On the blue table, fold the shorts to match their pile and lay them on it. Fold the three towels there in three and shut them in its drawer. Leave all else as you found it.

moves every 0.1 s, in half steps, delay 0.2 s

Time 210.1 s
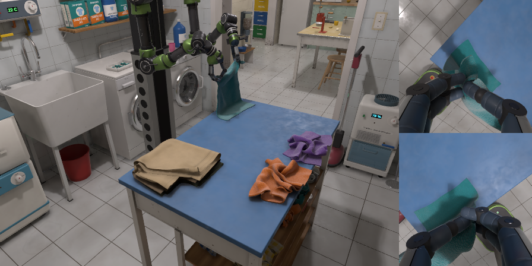C530 R523636632518598487407512465000t500498639i512502642m488511645e424620663 L552622673518597487505486401000t500505640i512491644m488491644e491620749

R489512508501500502500 L489512508
hold
hold
hold
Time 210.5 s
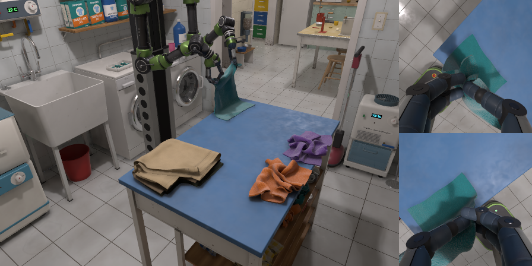C530 R519640634517598488407511465000t500498639i512502642m488511645e419620664 L548626676517598488505487401000t500505640i512491644m488491644e488620753

hold
hold
hold
R499508498 L502506499
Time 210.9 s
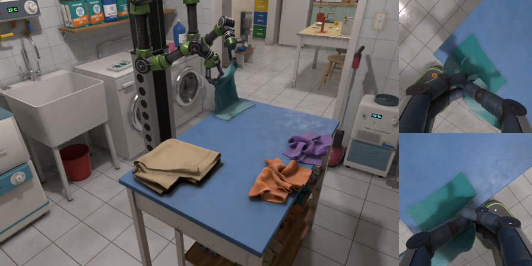C530 R519640634516598488407511465000t500498639i512502642m488511645e419620664 L548627676517598488505487401000t500505640i512491644m488491644e487620753

R499520498500498500500 L506514498500502500500
R502534496500496500500 L511526495500504500500
R504544495498494501500 L517534493502506499500
R509548491 L524542488502506499500
R511548488497496500500 L530544484
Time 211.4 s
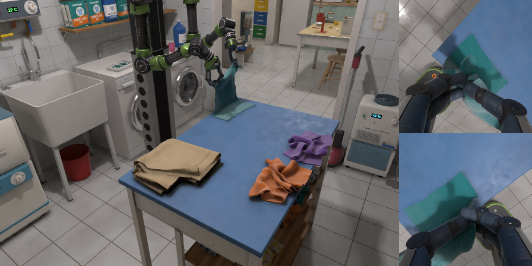C530 R519644634516598488407511464000t500498639i512502642m488511645e419620665 L549629675517598488504487401000t500505640i512491644m488491644e487620753

R514544485 L534546479499504498500
R516538481499496498500 L537546476499504498500
R520534479 L541546474499506498500
R523532477500498500500 L544544472
